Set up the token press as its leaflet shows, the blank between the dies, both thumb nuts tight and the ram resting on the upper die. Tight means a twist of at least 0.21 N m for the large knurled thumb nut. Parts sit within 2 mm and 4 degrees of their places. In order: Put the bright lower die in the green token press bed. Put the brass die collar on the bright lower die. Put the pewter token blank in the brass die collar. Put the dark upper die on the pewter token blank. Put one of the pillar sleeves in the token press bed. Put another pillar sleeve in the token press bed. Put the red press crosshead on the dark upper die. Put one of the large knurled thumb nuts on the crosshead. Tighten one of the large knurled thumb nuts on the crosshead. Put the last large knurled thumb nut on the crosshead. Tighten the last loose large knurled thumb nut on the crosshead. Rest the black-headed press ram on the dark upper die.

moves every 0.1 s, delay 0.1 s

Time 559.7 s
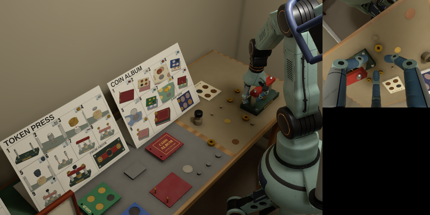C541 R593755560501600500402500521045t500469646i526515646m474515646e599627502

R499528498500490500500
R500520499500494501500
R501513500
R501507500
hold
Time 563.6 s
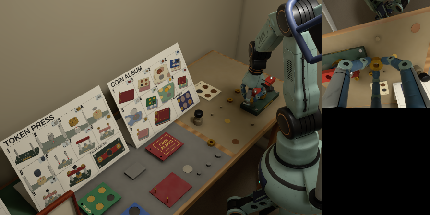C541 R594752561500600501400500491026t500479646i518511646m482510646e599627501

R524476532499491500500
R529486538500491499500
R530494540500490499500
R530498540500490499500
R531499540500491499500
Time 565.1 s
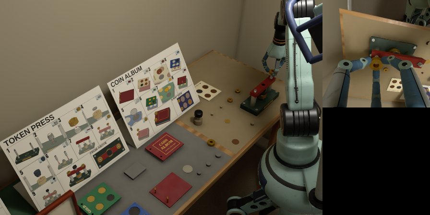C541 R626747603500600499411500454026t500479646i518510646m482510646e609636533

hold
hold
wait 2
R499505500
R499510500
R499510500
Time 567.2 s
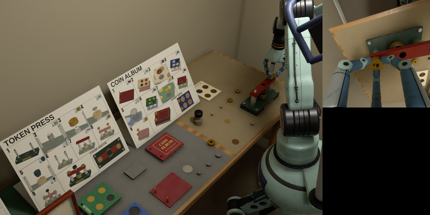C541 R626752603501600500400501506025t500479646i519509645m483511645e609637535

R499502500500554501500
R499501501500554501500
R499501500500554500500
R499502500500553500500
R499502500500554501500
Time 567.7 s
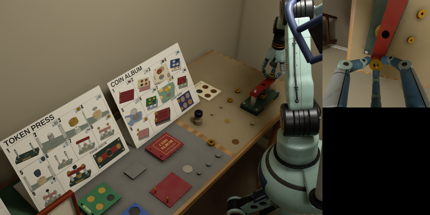C541 R626752603500600500452500588025t500479646i518510645m482510645e609637535

R499501500500554501500
R499502500500553501500
R499502500500554501500
R499501500500553500500i479486487m522488487
R499502500500553500500
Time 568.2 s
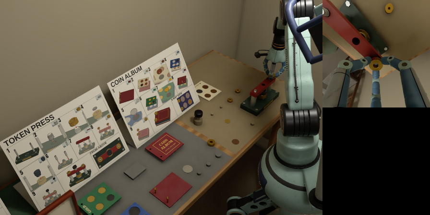C541 R626752603500600500550500587025t500479646i517510645m482510646e609637535

R499502500500553501500
R499501501500553501500
R499501501500553500500
R499502501500553500500
R499502500500553500500
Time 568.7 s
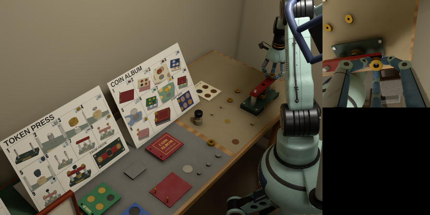C541 R626752603500600500600500504025t500479646i517511645m482510646e609637535

R499501501500554500500
R499501501500553500500
R499502501501554500500
R499502501501554500500
R499501501500554500500
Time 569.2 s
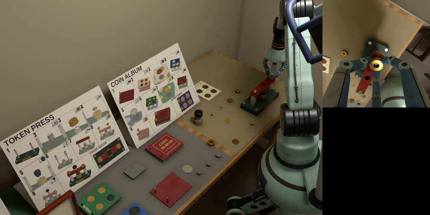C541 R626752603500600500557500418025t500480645i518511646m482511645e609637535

R499502501500549500500
R499502501500530500500
R499501501500511500500
Rt500518491i477485486m520486488
hold
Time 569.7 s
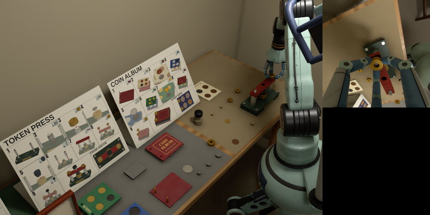C541 R626752603500600500493500400025t500480646i518510646m483511645e609637535

Rt500514493i482489490m516489491
R499501501500499500500t500505498i494496497m506496497
R499501501500497500500t500499500i501500500m499501500
R499501501500496500500t500497500i503501500m497502500
R499501500500492500500t500495500i504502500m496503500
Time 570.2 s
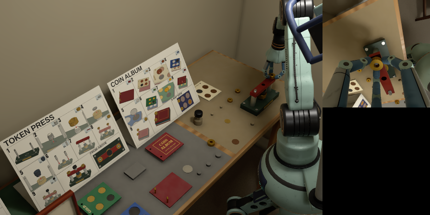C541 R626752603501600500494500400027t500479646i519511646m482511646e609637535

R500500500500475500500t500492500i506503500m493503500
R500500500500456500500t500494501i505503500m494503501
R500500500500447500500
R500500500500445500500
R500500500500446500500
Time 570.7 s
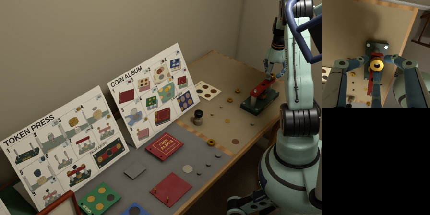C541 R626753603500600500551500414043t500471646i526515646m475515646e609637535

R500500500500447500500
R500500500500446500500i499500500
R500500500500446500500
R500500500500446500500
R501500500500446500500
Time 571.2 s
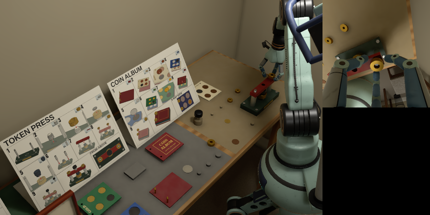C541 R626752603500600500600500500044t500470647i526515646m474515646e609637535

R501500500500445500500
R500500500500445499500
R500500500500445499500
R500500500500446500500
R500500500500446500500
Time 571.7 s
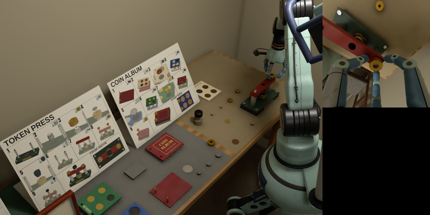C541 R626752603500600500550500586044t500470647i526515646m474515646e609637535

R500500500500446500500
R500500500500445499500
R500500500500445499500
R500500500499445499500
R500500500499445500500
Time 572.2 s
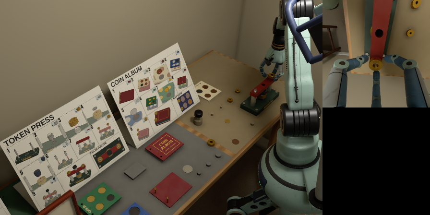C541 R626752603500600500452500587044t500470647i526515646m474515646e609637535

R500500500500445500500
R500500500501446500500
R500500500500446500500
R500500500500445499500
R500500500500445499500
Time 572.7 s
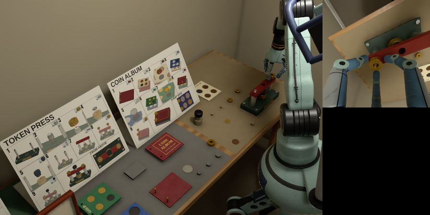C541 R626752603500600500400500502044t500470647i526515646m474515646e609637535

R500500500500445500500
R500500500500445500500
R500500500500449500500
R500500500500468500500
hold
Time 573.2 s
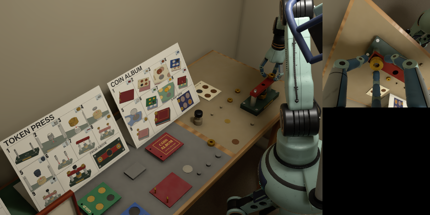C541 R626752603500600500446500416044t500470647i526515646m474515646e609637535

hold
hold
R500500500500501500500t500505500i492495500m508495500
R500500500500503500500
R500500500500504500500t500505500i497498500m504497500
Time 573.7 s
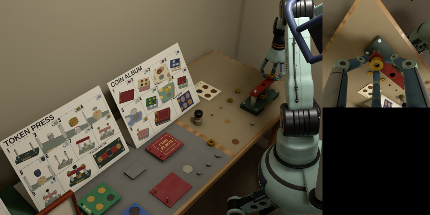C541 R626752603500600500453500412038t500473647i523513646m477514647e609637535

R500500500500503500500t500505500i496498500m504498500
R500500500500503500500t500501500i499500500m501500500
R500500500500507500500t500505498i492496497m507496497
R500500500500525500500t500510495i485491493m514491493
R500500500500544500500t500513494i481490490m518489490
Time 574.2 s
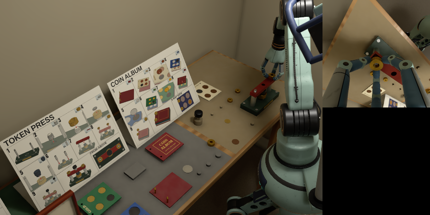C541 R626752603500600500442500419028t500478646i520511646m482511646e609637535

R500500500500553500500t500513494i481490490m518489490
R500500500500554500500t500515493i479489488m520488488
R500499500500554500500t500517492i477488487m522487487
R500499500500554500500t500517491i476487485m523487485
R500500500500555500500i476488486
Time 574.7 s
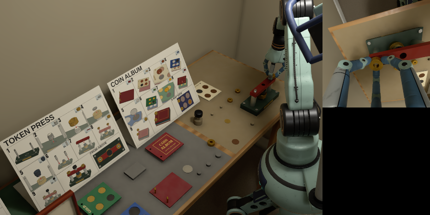C541 R626753603500600500400500505025t500479646i518510646m483510646e609637535

R500499500500554501500
R500499500500555501500
R500499500500555500500
R499499500500554500500
R499499500500555500500
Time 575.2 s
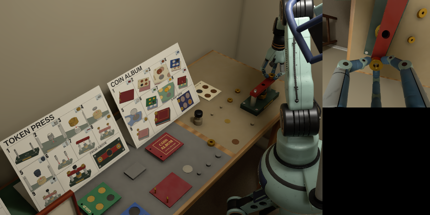C541 R626753603500600500453500588025t500479645i518510646m483510646e609637535

R499499500500555500500
R499499500500554501500
R499499500500554501500
R499499500500555500500
R499499500500555500500
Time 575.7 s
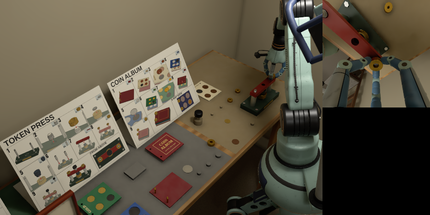C541 R626753603500600500552500585025t500479645i518510646m482510646e609637536

R499499500501554500500
R499499500501554500500
R499499500500555500500
R499499501500554501500
R499499501500553501500
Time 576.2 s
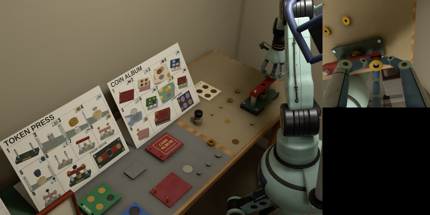C541 R626753603500600500600500497025t500479645i518511646m482510646e609637536

R499499501500554500500t500516493i478486486m524487485
R499499501500554500500
R499499501501555500500
R500499501501554500500
R500499501500554500500
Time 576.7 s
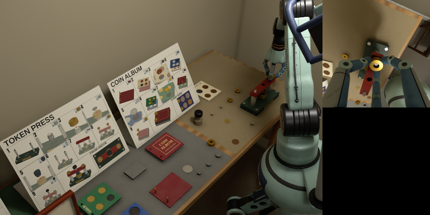C541 R626753603500600500548500412025t500479645i518510646m483510646e609637536

R500499501500550500500
R500499501500532500500
hold
hold
hold
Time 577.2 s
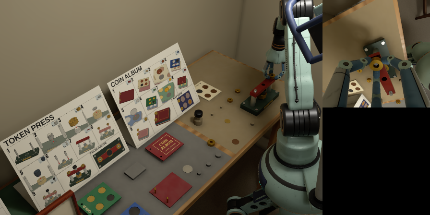C541 R626753603500600499492499400025t500479645i518510646m483510646e609637536

R500499501501498500500t500508497i487493494m513493494
R500498501501497500500t500501500i499500500m501500500
R500498501500496500500t500498500i502501500m498501500
R500498501500492500500t500496500i503501500m497502500
R500499500500475500500t500493500i506502500m494503500
R500500500500456500500i506503500m493504500
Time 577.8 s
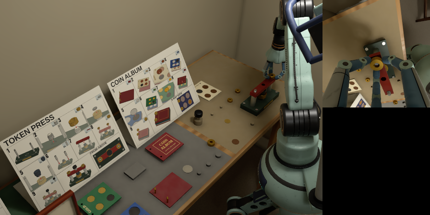C541 R626752603500600500499500400031t500477646i521512646m480512646e609637535

R500500500500447499500m495503500
R500500500500445499500t500498501i502502500
R500500499500446500500m499500500
R500500500500445500500
R500500500500447500500
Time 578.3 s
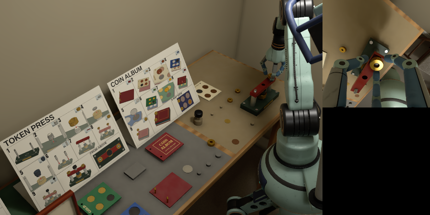C541 R626752603500600500581500442044t500470647i526515647m474515646e609637535

R500500500500446500500
R500500500500445500500
R500500500500446500500
R500500500500446500500
R500500500500447499500
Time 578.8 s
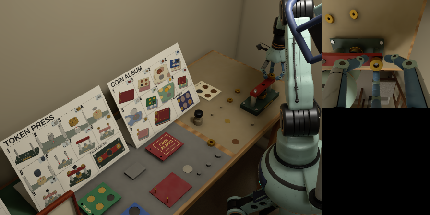C541 R626752603500600500591500541044t500470647i526515647m474515646e609637535

R500500500500446499500
R500500500499445500500
R500501500499446500500
R500501500500446500500
R500500500500446500500
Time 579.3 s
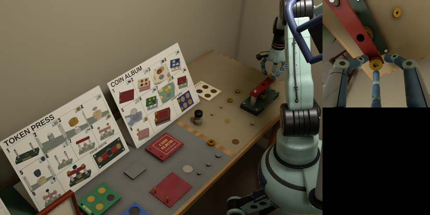C541 R626752603500600500512500599044t500470647i526515647m474515646e609637535

R500499500500446500500
R500500500500446500500
R500500500500446499500
R500500500500445499500
R500500500500446500500
